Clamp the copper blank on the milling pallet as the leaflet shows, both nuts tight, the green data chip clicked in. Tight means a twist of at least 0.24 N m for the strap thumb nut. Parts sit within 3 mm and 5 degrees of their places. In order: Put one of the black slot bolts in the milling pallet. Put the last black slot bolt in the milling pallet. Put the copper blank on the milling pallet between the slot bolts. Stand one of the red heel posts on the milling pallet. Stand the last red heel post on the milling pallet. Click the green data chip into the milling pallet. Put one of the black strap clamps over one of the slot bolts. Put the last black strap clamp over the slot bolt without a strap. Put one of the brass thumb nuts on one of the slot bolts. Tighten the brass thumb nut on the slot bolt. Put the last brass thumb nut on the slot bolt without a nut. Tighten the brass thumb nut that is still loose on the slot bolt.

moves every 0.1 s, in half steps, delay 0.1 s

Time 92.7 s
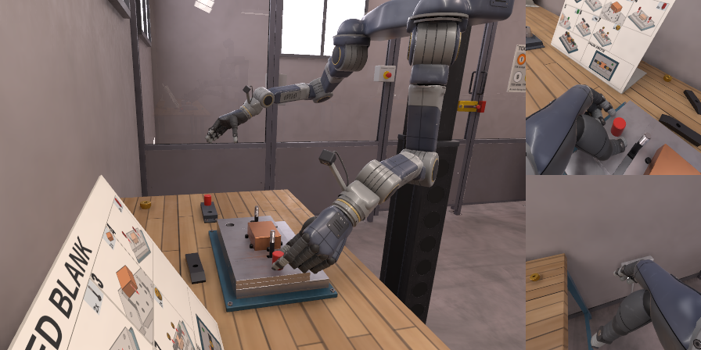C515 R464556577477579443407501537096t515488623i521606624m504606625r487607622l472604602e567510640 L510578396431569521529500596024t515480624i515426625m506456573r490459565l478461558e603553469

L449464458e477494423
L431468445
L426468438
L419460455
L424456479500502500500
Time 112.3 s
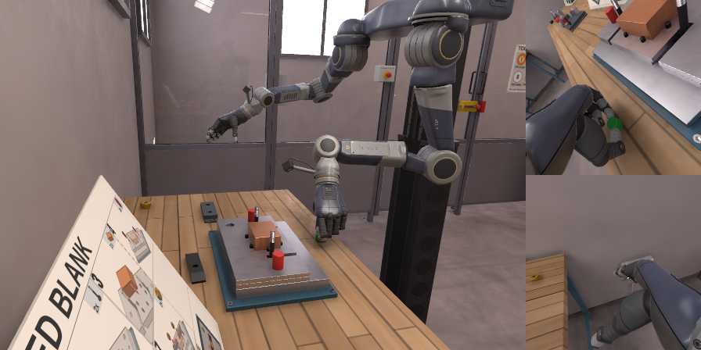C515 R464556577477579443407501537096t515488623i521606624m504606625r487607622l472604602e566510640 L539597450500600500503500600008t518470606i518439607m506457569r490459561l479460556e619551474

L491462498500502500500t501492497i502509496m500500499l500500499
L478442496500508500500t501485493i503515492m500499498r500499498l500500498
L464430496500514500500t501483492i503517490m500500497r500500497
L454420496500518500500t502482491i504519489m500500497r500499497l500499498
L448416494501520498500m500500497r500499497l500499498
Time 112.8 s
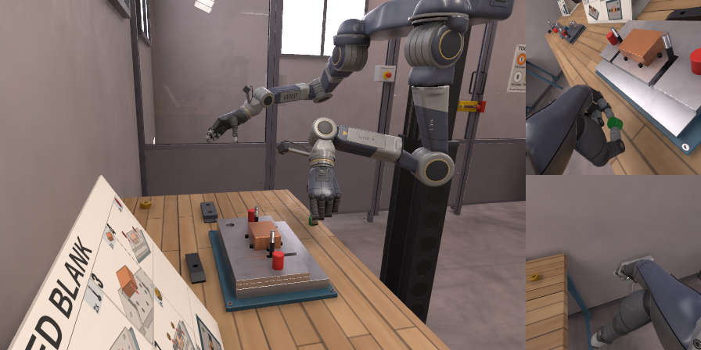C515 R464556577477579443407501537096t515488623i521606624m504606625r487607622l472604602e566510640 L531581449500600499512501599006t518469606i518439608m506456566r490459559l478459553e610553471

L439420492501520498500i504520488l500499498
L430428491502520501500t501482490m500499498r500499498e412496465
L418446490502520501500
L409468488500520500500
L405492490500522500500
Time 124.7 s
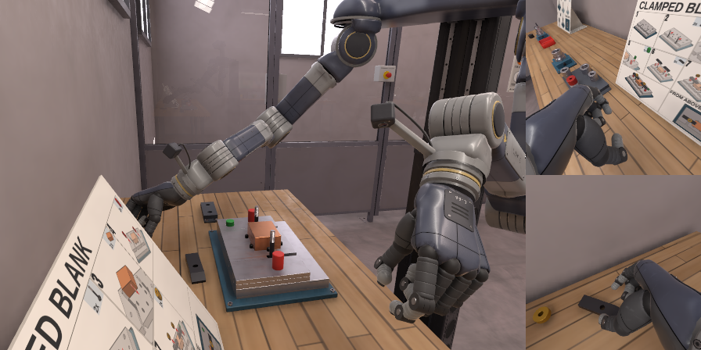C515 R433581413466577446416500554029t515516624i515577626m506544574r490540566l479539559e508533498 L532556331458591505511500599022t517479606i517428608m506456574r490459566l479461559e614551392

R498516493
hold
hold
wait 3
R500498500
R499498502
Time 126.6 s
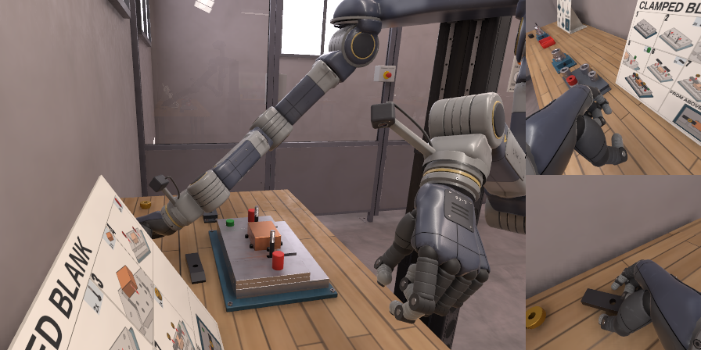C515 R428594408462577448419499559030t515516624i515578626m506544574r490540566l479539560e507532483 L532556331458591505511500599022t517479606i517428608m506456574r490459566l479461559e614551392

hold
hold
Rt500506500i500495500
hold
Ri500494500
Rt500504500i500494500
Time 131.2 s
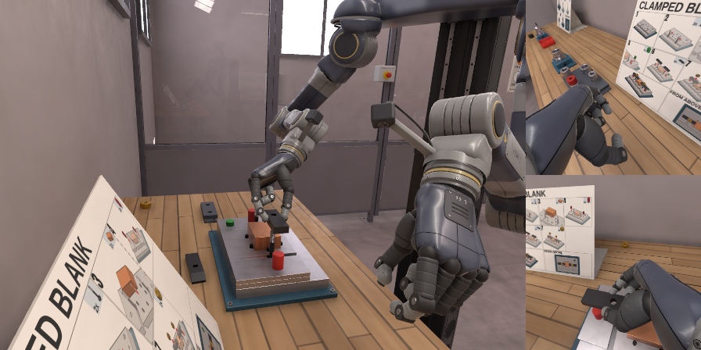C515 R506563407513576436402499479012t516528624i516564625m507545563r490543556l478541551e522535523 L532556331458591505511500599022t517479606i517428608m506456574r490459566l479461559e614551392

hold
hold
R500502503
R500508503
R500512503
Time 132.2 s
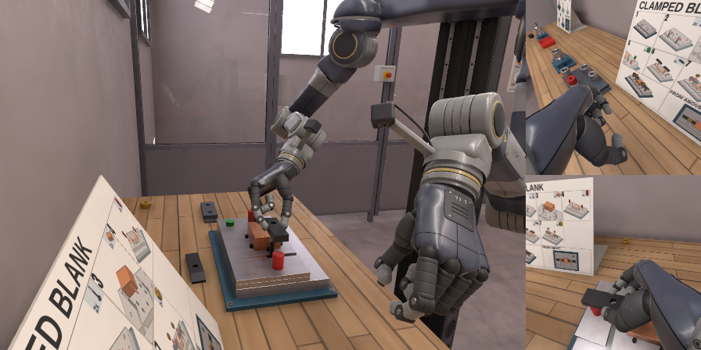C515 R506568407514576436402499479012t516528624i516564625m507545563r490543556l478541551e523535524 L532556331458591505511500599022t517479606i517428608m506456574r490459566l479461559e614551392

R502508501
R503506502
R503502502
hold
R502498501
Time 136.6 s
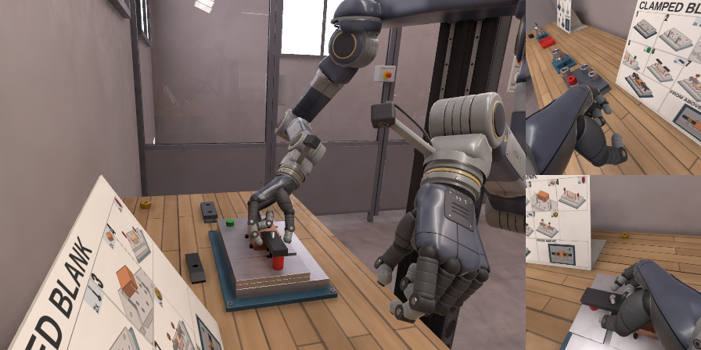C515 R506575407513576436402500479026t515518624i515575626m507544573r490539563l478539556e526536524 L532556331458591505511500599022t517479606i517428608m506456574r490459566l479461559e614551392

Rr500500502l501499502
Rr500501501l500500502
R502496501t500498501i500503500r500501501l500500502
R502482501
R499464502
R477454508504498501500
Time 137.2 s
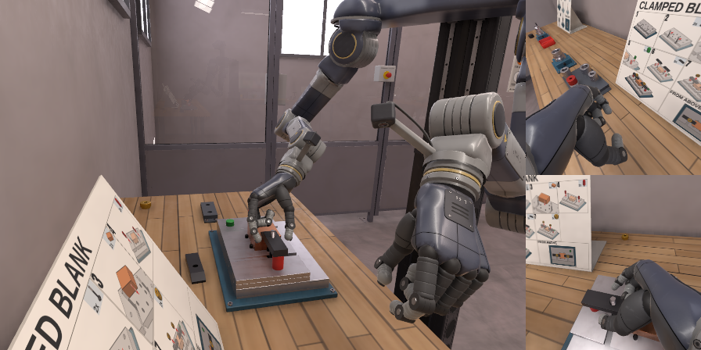C515 R506571407513576436402500480030t515516625i515578626m507543574r490540566l479539560e525536524 L532556331458591505511500599022t517479606i517428608m506456574r490459566l479461559e614551392

R451452516507496500500
R430454521509494502500
R416462523509494502500e432428515
R413490523508494503500e441430513
R416520523508494503500
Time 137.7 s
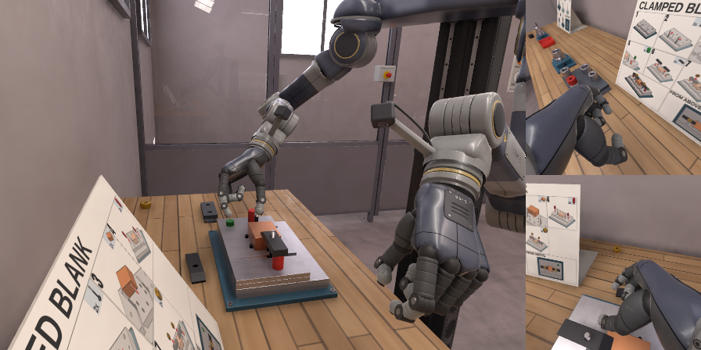C515 R486563413515581443403500475030t515516625i515578626m507543574r490540566l479539560e509520527 L532556331458591505511500599022t517479606i517428608m506456574r490459566l479461559e614551392

R425546522510494503500
R433562520509496504500
R443566517508496503500
R454562516508496503500e480488480
R463548513506498502500e484490481
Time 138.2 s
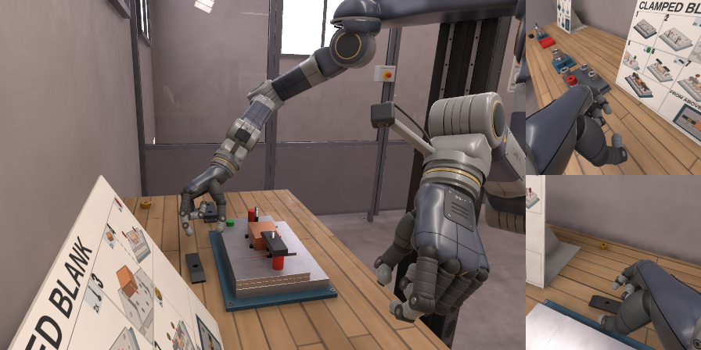C515 R468578418516586451405500470030t515516625i515578626m507543574r490540566l479539560e503514525 L532556331458591505511500599022t517479606i517428608m506456574r490459566l479461559e614551392

R476534509503498502500e489496485
R489518505e493498490
R499506502502500501500e498502493
Re500502497
R502498501
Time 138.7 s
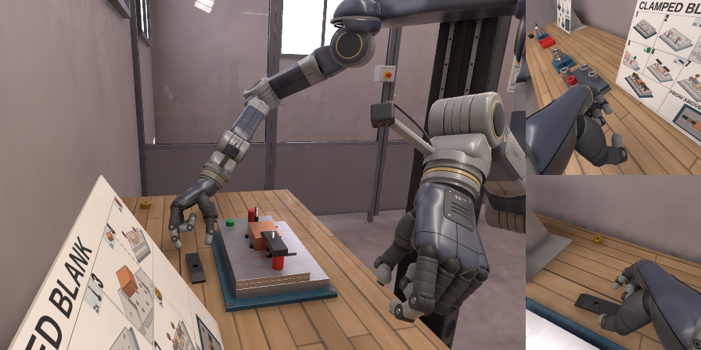C515 R465584419516587453405500469030t515516625i515578626m507543574r490540566l479539560e501513523 L532556331458591505511500599022t517479606i517428608m506456574r490459566l479461559e614551392

hold
R503500500
R504512495
R505526489
R506534485
R507536483
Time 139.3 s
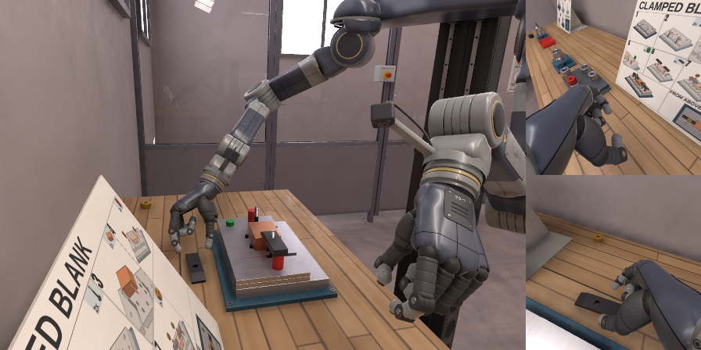C515 R465588417516587453405500469030t515516625i515578626m507543574r490540566l479539560e503517521 L532556331458591505511500599022t517479606i517428608m506456574r490459566l479461559e614551392

R507530488
R506522492
hold
R503502500
R502498501500500500500
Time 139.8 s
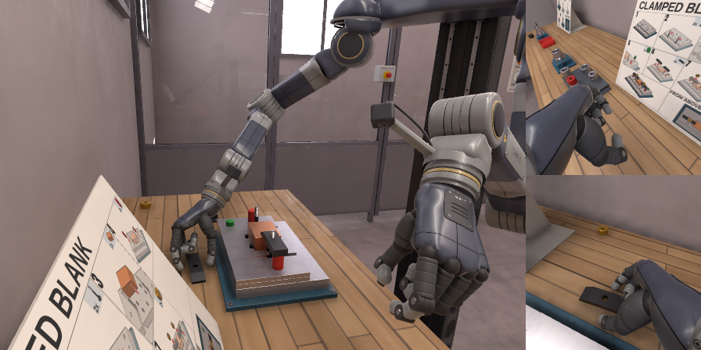C515 R466594415516587453405500469030t515516625i515578626m507543574r490540566l479539560e504522518 L532556331458591505511500599022t517479606i517428608m506456574r490459566l479461559e614551392

hold
hold
Rt500505500i500496500
Rt500507500i500495500
Ri500495500
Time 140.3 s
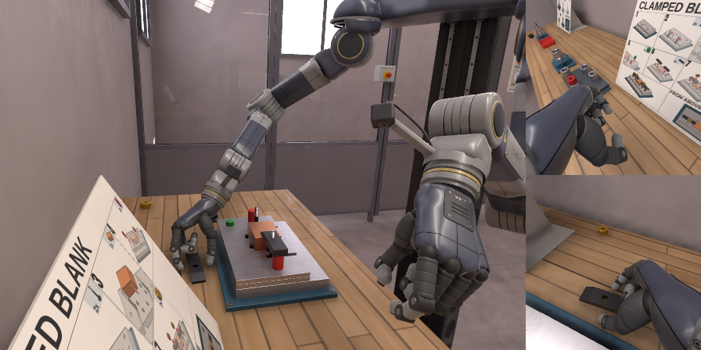C515 R466594415516587453405500469026t515518625i515576626m507543574r490540566l479539560e504521518 L532556331458591505511500599022t517479606i517428608m506456574r490459566l479461559e614551392

Rt500506500i500494500
Rt500506500i500495500
Rt500506500i500494500
Rt500506500i500494500
Rt499501499i500494500
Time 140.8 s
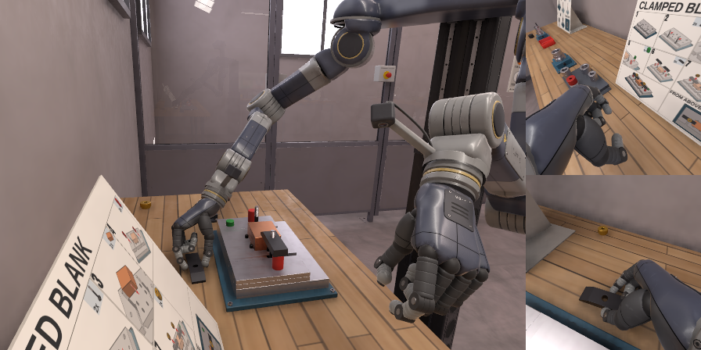C515 R466594415516587453405500469014t515527625i515568626m507543574r490540566l479539560e504521518 L532556331458591505511500599022t517479606i517428608m506456574r490459566l479461559e614551392

Rt500507498i501494498
Rt502520494i503481494m500500498r500500498l500501498
Rt503533487i505471487m500500497r500500497l501500497
Rt504536484i506468485m500500497l501501497
Rt504535485i505467485m500500497r500500497l501501497
Rm500500497r500500497
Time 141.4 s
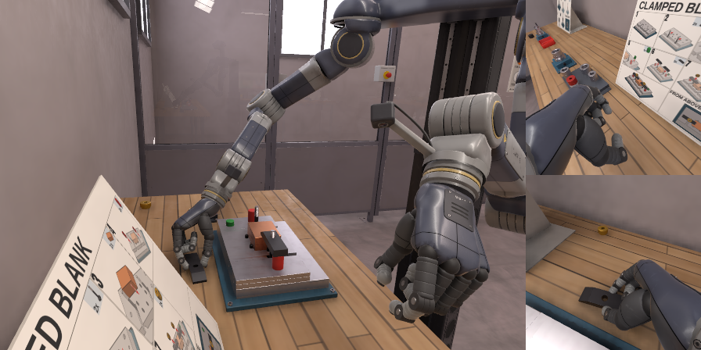C515 R466594415516587453405500469010t515529624i516566625m507543571r490540563l479540557e504521518 L532556331458591505511500599022t517479606i517428608m506456574r490459566l479461559e614551392

Rm500500497l500500498
Rm500500497r500500497l500500498
hold
Rm500500497r500501497l500501498
hold
Rm500500497l500501498
Rm500501498r499501499
hold
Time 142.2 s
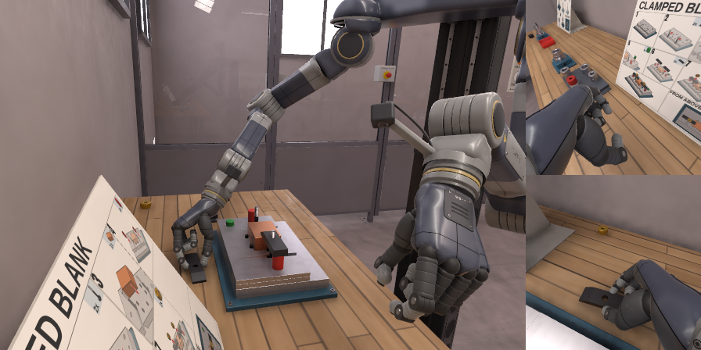C515 R466594415516587453405500469010t515529624i516566625m507544564r490541557l478541551e504521518 L532556331458591505511500599022t517479606i517428608m506456574r490459566l479461559e614551392

hold
R505478504t505534485m500501499r500501499
R510456507
R521436518500502500500e499474532
R534422528500504500500e507472545
R541412535500506500500e511470550
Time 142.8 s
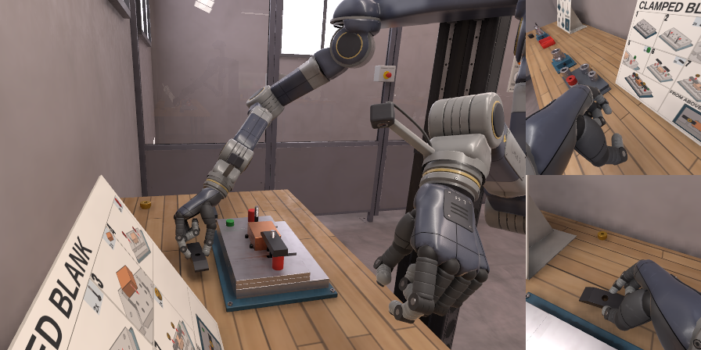C515 R469584418515587453405500470011t515529624i516566625m507545563r490542556l478542551e505517525 L532556331458591505511500599022t517479606i517428608m506456574r490459566l479461559e614551392

R544410538500506500500e512468551
R551416545500506500500e521468553
R559428551500506500500e531474555
R568454560500506500500e551486559
R575482567501506498500e568496563
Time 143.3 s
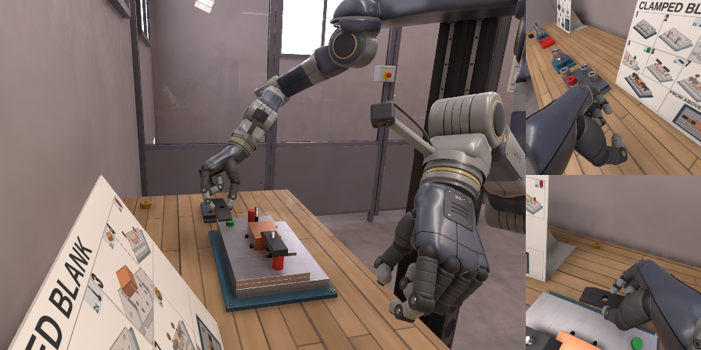C515 R482563430511587452403500476011t515529624i516566625m507545563r490542556l478541551e514511541 L532556331458591505511500599022t517479606i517428608m506456574r490459566l479461559e614551392

R573500563500504497500e577502557
R563510553498504499500e573500546
R544518535e541490528
R525522516t506534485r500501500e510488510
R510516507e496490502
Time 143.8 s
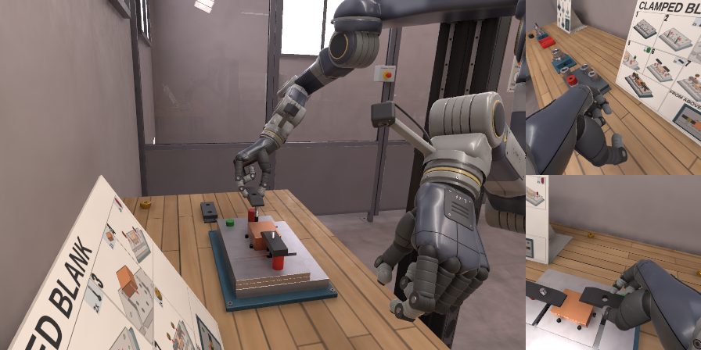C515 R497564443510586451402500480011t515529624i516566625m507545563r490542556l478541551e529511551 L532556331458591505511500599022t517479606i517428608m506456574r490459566l479461559e614551392

R503504502
hold
hold
hold
hold
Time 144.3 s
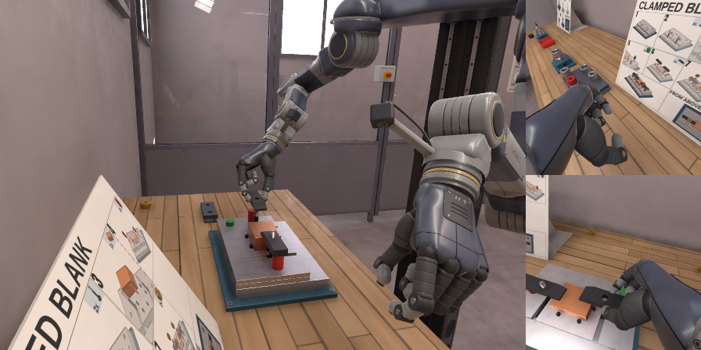C515 R498566444510586451402500480011t516529624i516566625m507545563r490543556l478542551e529509552 L532556331458591505511500599022t517479606i517428608m506456574r490459566l479461559e614551392

R506498502
R511500505502498501500e492488501
R514502505e486482502
R512502504500498500500e489484502
R508506503500498500500
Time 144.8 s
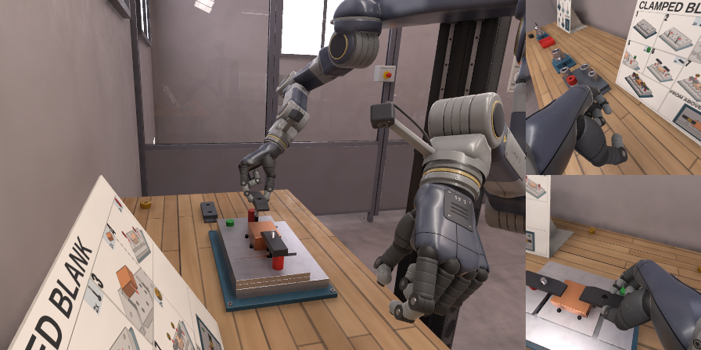C515 R499567444511587452402500479011t516529624i516566625m507545563r490543556l478542551e528508552 L532556331458591505511500599022t517479606i517428608m506456574r490459566l479461559e614551392

R503508502
R503508502e497500498
R503510502e491498496
hold
hold
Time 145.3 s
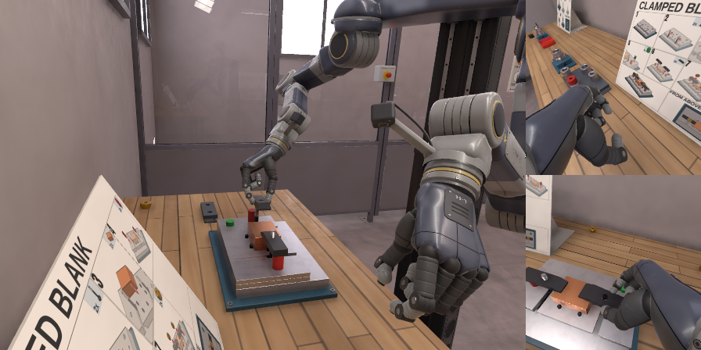C515 R500568445511587451402500478011t517529624i516565625m507545563r490543556l478542551e527507552 L532556331458591505511500599022t517479606i517428608m506456574r490459566l479461559e614551392

hold
R503500500
R503494500
R503490500
R503486500
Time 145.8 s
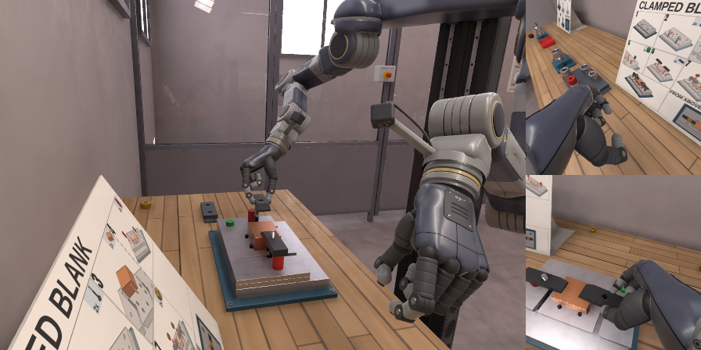C515 R500568445511587451402500478011t518529624i516565625m507545563r490543556l478542551e527506552 L532556331458591505511500599022t517479606i517428608m506456574r490459566l479461559e614551392

R503486500
R502492501
hold
Rt502534485
hold
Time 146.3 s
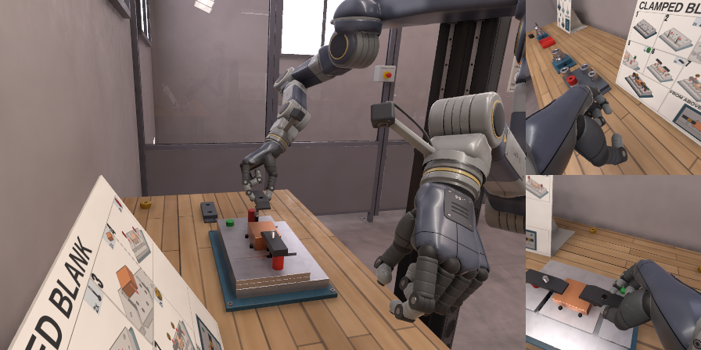C515 R500566445511587452402500478011t518529624i516565625m507545563r490543556l478542551e526505552 L532556331458591505511500599022t517479606i517428608m506456574r490459566l479461559e614551392

R502498501500498500500
R502500501500496500500
R502500501500496500500
R503498502502496501500
R503498502502496501500
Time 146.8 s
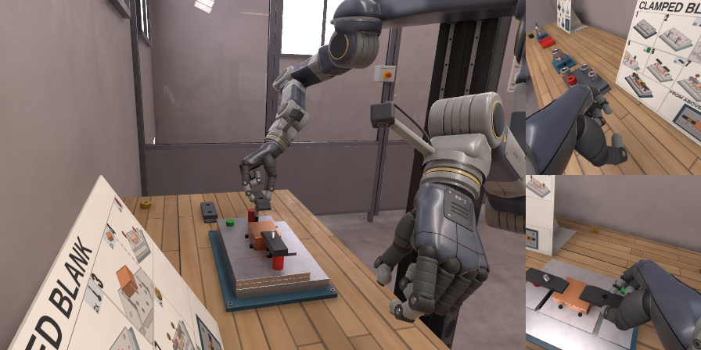C515 R500567445512587452403501476011t517529624i516566625m507545563r490543556l478542551e525504552 L532556331458591505511500599022t517479606i517428608m506456574r490459566l479461559e614551392

R503500500499496502500
R502502501499496502500
R502502501
R503504500500498500500
R503506500
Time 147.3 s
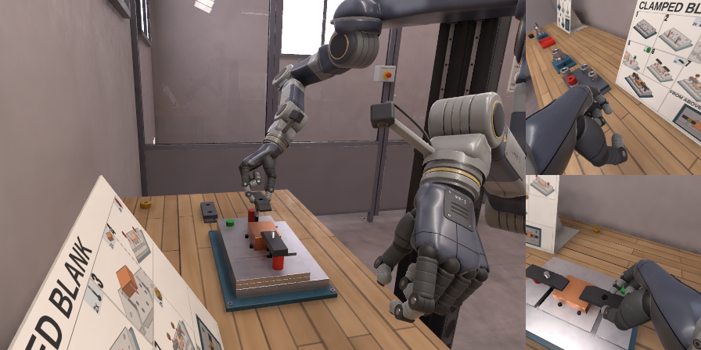C515 R500568445513587453404500473011t517529624i516566625m507545563r490543556l478542551e525503552 L532556331458591505511500599022t517479606i517428608m506456574r490459566l479461559e614551392

R502506501
R503508502
R503508500
R503508500
hold
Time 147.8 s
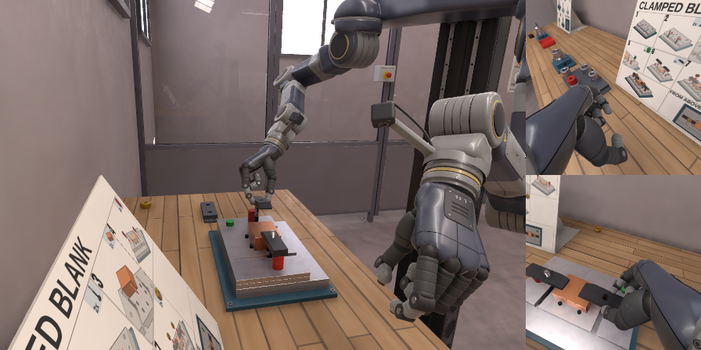C515 R500568445513587452404499472011t517529624i516565625m507545563r490543556l478542551e525503552 L532556331458591505511500599022t517479606i517428608m506456574r490459566l479461559e614551392

hold
R502500501
R502494501
R503490500
R503486500
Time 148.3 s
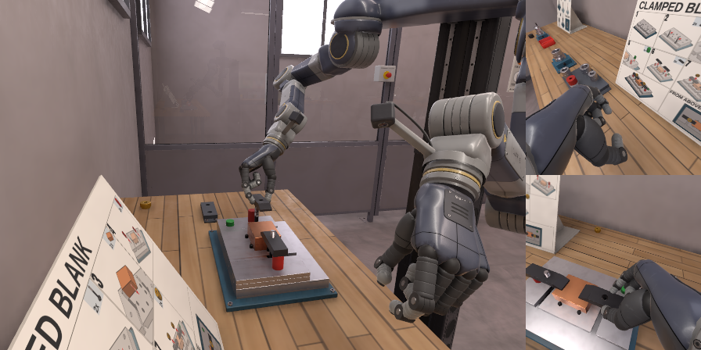C515 R500568445513587452404500472011t517529624i516566625m507545563r490543556l478542551e525503553 L532556331458591505511500599022t517479606i517428608m506456574r490459566l479461559e614551392

hold
R504492501
hold
hold
R497500498500502500500
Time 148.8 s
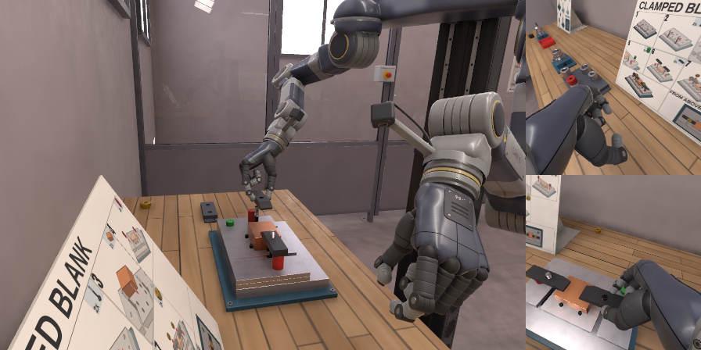C515 R500566445514587453404500472011t517529624i516566625m507545563r490543556l478542551e524502553 L532556331458591505511500599022t517479606i517428608m506456574r490459566l479461559e614551392

R492500497t502534485i506466484
R492502497501502498500
R492504497500504500500
R497506498
R502506501e497500498
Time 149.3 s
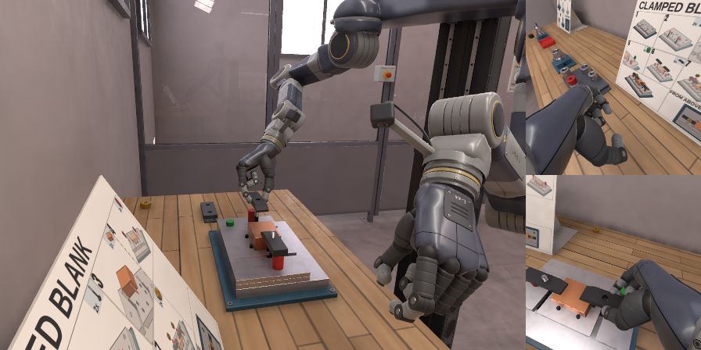C515 R498567444513587453403501474011t516529624i515565625m507545562r490543556l478542551e523503551 L532556331458591505511500599022t517479606i517428608m506456574r490459566l479461559e614551392

R503506502e494496495
R503508500e498504496
R503504500e500506497
Re500502497
hold
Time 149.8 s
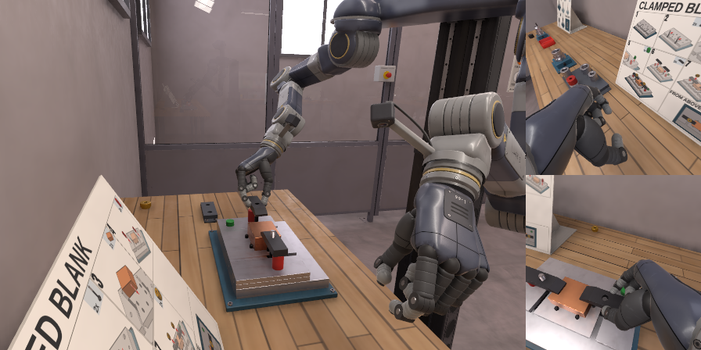C515 R498570444513587452403500475011t515529624i515565625m507545562r490543556l478542551e523504551 L532556331458591505511500599022t517479606i517428608m506456574r490459566l479461559e614551392

hold
hold
hold
R503504500
R501512498500502500500
R501516498
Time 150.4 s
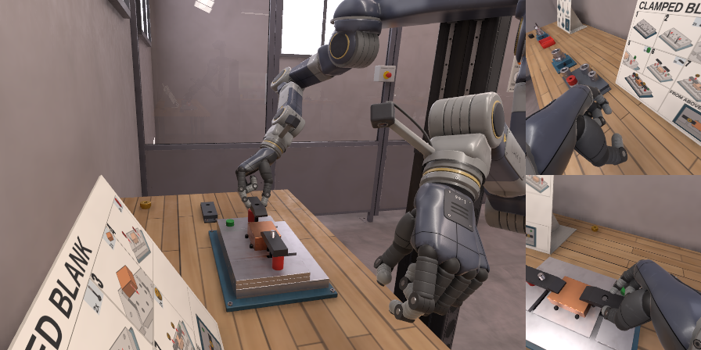C515 R497571444512587452403500476011t515529624i515565625m507545562r490543556l478542551e524506550 L532556331458591505511500599022t517479606i517428608m506456574r490459566l479461559e614551392

R503516500
R503514502
R503510502
R502504501
hold
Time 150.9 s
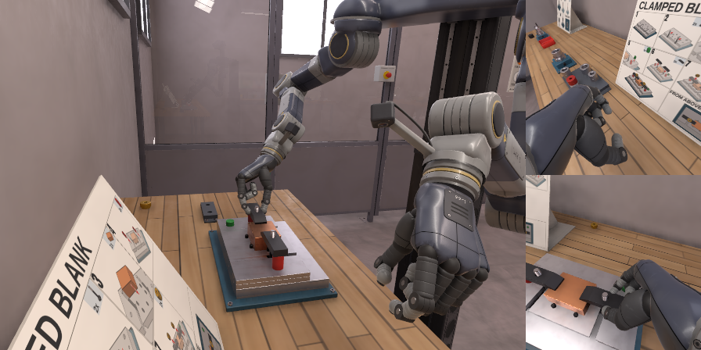C515 R497574444512587452403500476011t516529624i515565625m507545562r490543556l478542551e525508550 L532556331458591505511500599022t517479606i517428608m506456574r490459566l479461559e614551392

hold
R502498501500500500500
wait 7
Rt502532487i506468485
R503500500t501516495i503483495
R503502500t500499500i499500500
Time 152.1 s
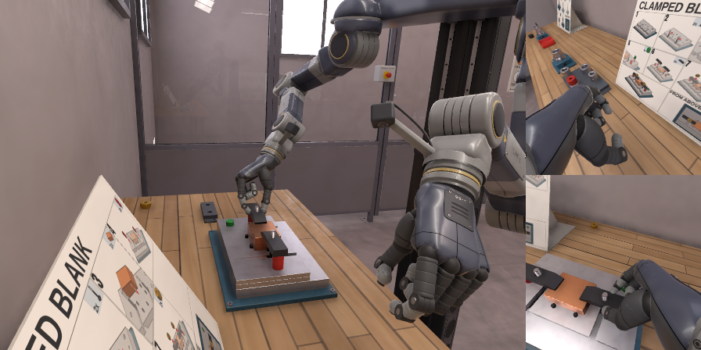C515 R497574444512587452403500476011t515529624i515566625m507545562r490543556l478542551e525508550 L532556331458591505511500599022t517479606i517428608m506456574r490459566l479461559e614551392

R503504500t500498500i499502500
Rt500498500i500503500
Rt500497500i500503500
Rt500490500i500508500m500499503r500499502l500499501
Rt500491500i500507500m500498507r500497504l500499503
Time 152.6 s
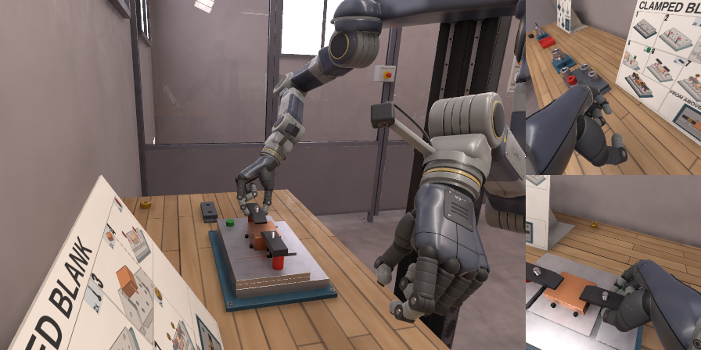C515 R497575444512587452403500476017t515525624i515570625m507545563r490543556l478541551e525509550 L532556331458591505511500599022t517479606i517428608m506456574r490459566l479461559e614551392

Rt500494500i501504500m500498507r500498507l501497504
Rt500499500m499499507l501499505
Rm499500505r500500504
Rl500500503
Rm500501502r500500502
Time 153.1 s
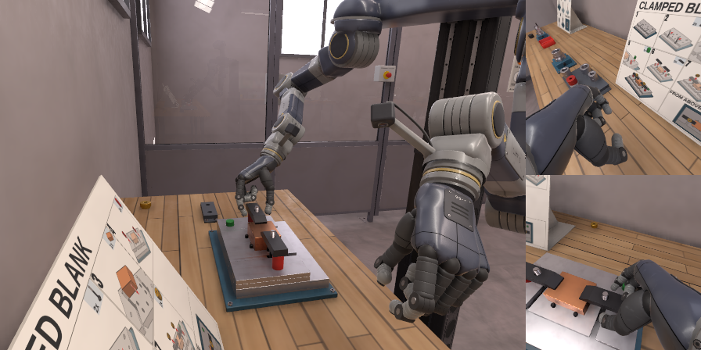C515 R497575444512587452403500476026t515518624i516575626m506543573r490541564l479539558e525509550 L532556331458591505511500599022t517479606i517428608m506456574r490459566l479461559e614551392

Rl500500502
hold
Rr500500501
R502488501
R502470501
R491454506504500501500
R475448517509500502500
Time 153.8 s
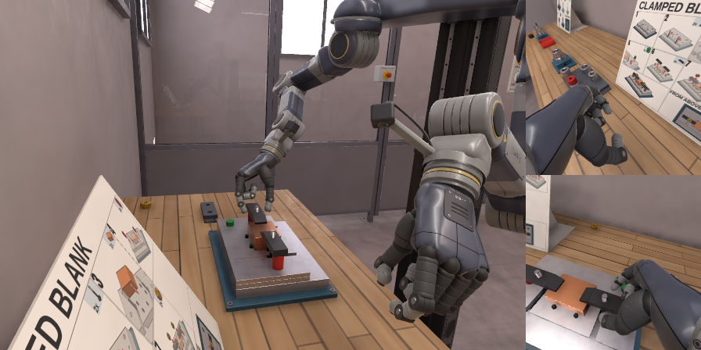C515 R497572444512587452403500476026t515518624i516575626m506544574r490541566l479539559e525507551 L532556331458591505511500599022t517479606i517428608m506456574r490459566l479461559e614551392

R469452519510500503500
R473458517508500503500
R482472511506500502500e480454500
R494488505e487476498
Re494494498
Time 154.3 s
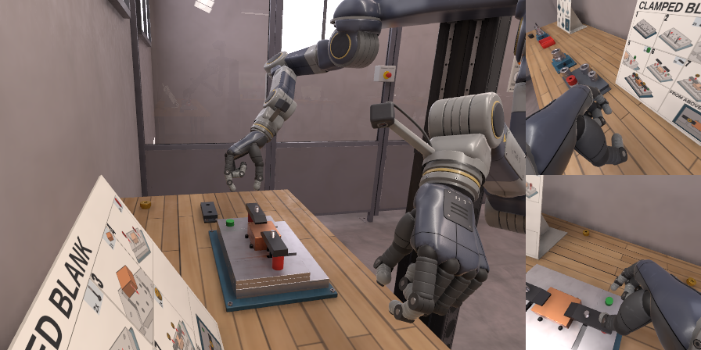C515 R490561448511591459403500476026t515518624i516575626m506544574r490541566l479539559e517491551 L532556331458591505511500599022t517479606i517428608m506456574r490459566l479461559e614551392

hold
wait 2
Ri499500500
Rt500496501i500505501m500500506
Rt499487502i502515502m499506525
Rt500477500i506524500m498530544
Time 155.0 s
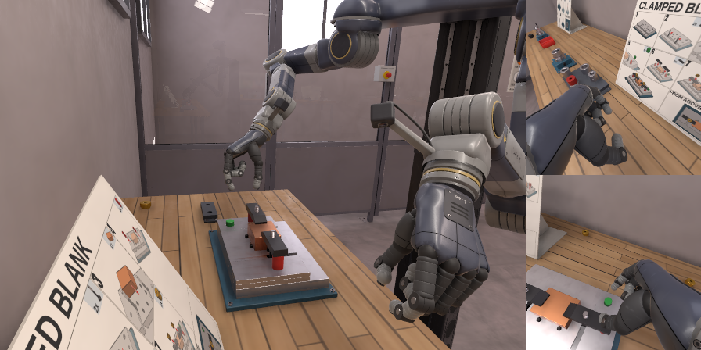C515 R490561448511591459403500476030t515516625i515579626m506543578r490541566l479539559e516490551 L532556331458591505511500599022t517479606i517428608m506456574r490459566l479461559e614551392

Rt500475498i506522498m499553542
Rt500482497i506515497m501550524
Rm502535506
Rt500497499m502516500
hold
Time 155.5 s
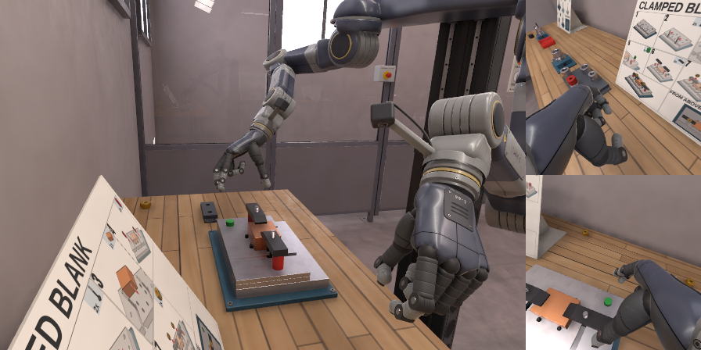C515 R490561448511591459403500476096t515488623i523605624m506602625r490541566l479539559e516490551 L532556331458591505511500599022t517479606i517428608m506456574r490459566l479461559e614551392

hold
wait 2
Re518528506
Re536552512
Re542558511
Re542558506
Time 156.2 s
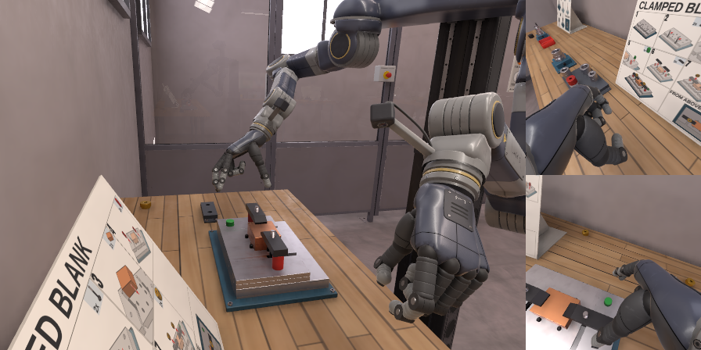C515 R490561448511591459403501476096t515488623i524606624m507606625r490541566l479539559e522499552 L532556331458591505511500599022t517479606i517428608m506456574r490459566l479461559e614551392

Re546562502
R492496507t500513501i500492501m500491500e532536501
R477488518503500502500t500516501i500488501m500487500
R459482529508500503500t500515501i500489500m500488500
R442480539510500503500t500512500i500494499m500488500
